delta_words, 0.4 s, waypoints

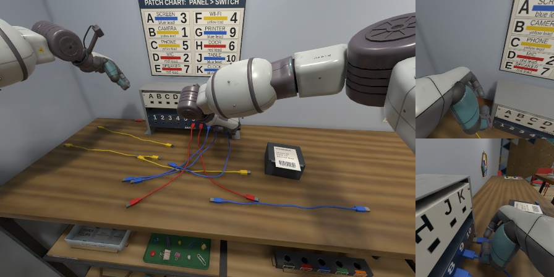R 80 386 627, 7 86 51, 99 0 -13, 2, tips 24 41 133, 27 71 136, 9 56 79. L -324 208 690, 51 83 24, 42 1 -91, 14, tips 24 -34 133, 26 -82 135, 9 -54 93. Base. Head -5 34. Camera 459, 0 56 83, 100 0 0

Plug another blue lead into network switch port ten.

R right 2 away 11 tipaway 0 close 2t502514494i502486492m500500500 L right 0 close 1t500500500i499500499m500500499 B500500500 E500500
